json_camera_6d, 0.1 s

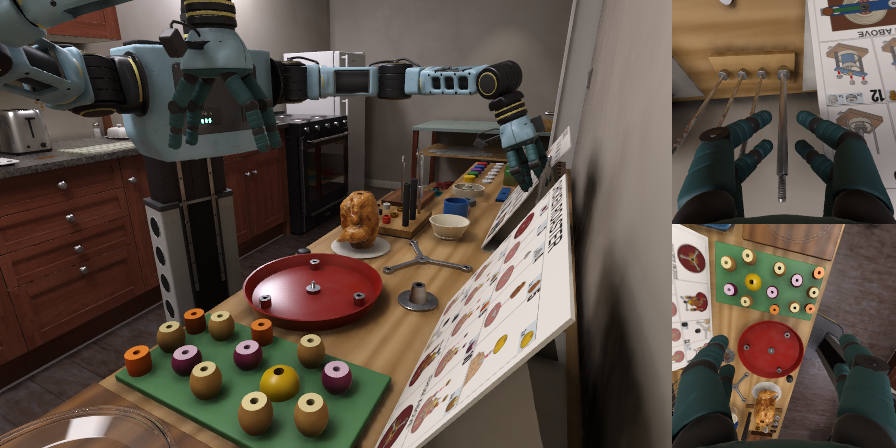R -151 -115 533, 2 94 34, -96 -8 28, 112, tips 19 -66 131, 19 66 131, -19 66 131, -19 -66 131. L 417 -91 821, 38 92 7, 57 -29 77, 25, tips 19 21 131, 19 -20 131, -19 -20 131, -19 20 131. Base. Camera 1197, -2 -94 -34
{"right": {"position": [-0.151, -0.115, 0.533], "rotation": [-0.287, 0.327, -0.900, -0.958, -0.082, 0.275], "gripper": 0.112, "thumb": [0.019, -0.066, 0.131], "index": [0.019, 0.066, 0.131], "middle": [-0.019, 0.066, 0.131], "ring": [-0.019, -0.066, 0.131]}, "left": {"position": [0.417, -0.091, 0.821], "rotation": [-0.732, 0.249, 0.634, 0.569, -0.290, 0.770], "gripper": 0.025, "thumb": [0.019, 0.021, 0.131], "index": [0.019, -0.020, 0.131], "middle": [-0.019, -0.020, 0.131], "ring": [-0.019, 0.020, 0.131]}, "base": [0.000, 0.000, 0.000]}

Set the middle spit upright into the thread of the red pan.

{"right": {"position": [-0.150, -0.115, 0.533], "rotation": [-0.287, 0.327, -0.900, -0.958, -0.082, 0.275], "gripper": 0.112, "thumb": [0.019, -0.066, 0.131], "index": [0.019, 0.066, 0.131], "middle": [-0.019, 0.066, 0.131], "ring": [-0.019, -0.066, 0.131]}, "left": {"position": [0.417, -0.091, 0.821], "rotation": [-0.732, 0.249, 0.635, 0.569, -0.290, 0.770], "gripper": 0.026, "thumb": [0.019, 0.022, 0.131], "index": [0.019, -0.021, 0.131], "middle": [-0.019, -0.016, 0.131], "ring": [-0.019, 0.016, 0.131]}, "base": [0.000, 0.000, 0.000]}
